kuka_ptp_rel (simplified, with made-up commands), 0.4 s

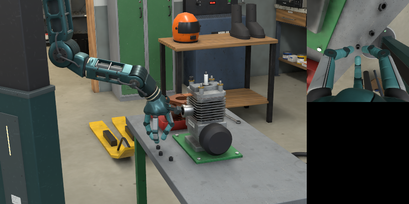R joints 65 -4 83 26 -47 137, 251 -279 46, 0 1 -100, -82 57 0, 24, tips 0 -21 152, 18 10 153, -18 10 153. Torso joints 828. Base. Camera -1030 -1163 664, 78 55 -30, 57 -82 -3

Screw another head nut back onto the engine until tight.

PTP_REL {A1 0.05, A2 0.30, A3 -0.84, A4 0.24, A5 0.42, A6 -0.36}
